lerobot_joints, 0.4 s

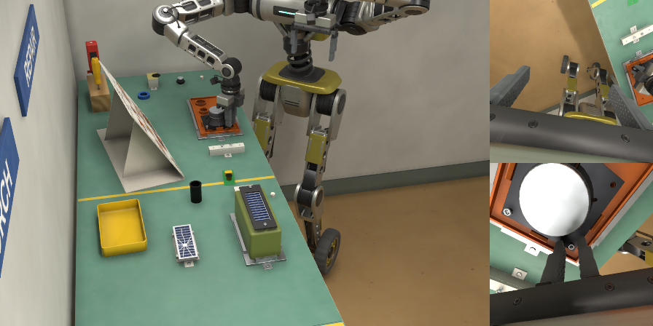R joints 85 36 -118 123 -111 67 6, 302 -122 40, -2 -2 -100, -100 7 2, 18. L joints 135 48 -105 112 124 -97 61, 356 191 386, 0 0 -100, 0 -100 0, 110. Torso joints 449. Base. Camera 1948 805 1090, -74 -39 -54, -47 88 1
{"right_j1.pos": 84.6, "right_j2.pos": 35.5, "right_j3.pos": -118.3, "right_j4.pos": 122.7, "right_j5.pos": -111.0, "right_j6.pos": 67.5, "right_j7.pos": 6.5, "right_grip.pos": 16, "left_j1.pos": 134.6, "left_j2.pos": 48.5, "left_j3.pos": -105.4, "left_j4.pos": 111.7, "left_j5.pos": 123.7, "left_j6.pos": -97.0, "left_j7.pos": 61.4, "left_grip.pos": 100, "t1.pos": 449.4, "forward.pos": 0.0, "left.pos": 0.0, "turn_left.pos": 0.0}

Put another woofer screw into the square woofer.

{"right_j1.pos": 88.5, "right_j2.pos": 33.3, "right_j3.pos": -117.3, "right_j4.pos": 120.7, "right_j5.pos": -106.0, "right_j6.pos": 67.7, "right_j7.pos": -14.5, "right_grip.pos": 19, "left_j1.pos": 134.6, "left_j2.pos": 48.5, "left_j3.pos": -105.4, "left_j4.pos": 111.7, "left_j5.pos": 123.7, "left_j6.pos": -97.0, "left_j7.pos": 61.4, "left_grip.pos": 100, "t1.pos": 449.4, "forward.pos": 0.0, "left.pos": 0.0, "turn_left.pos": 0.0}
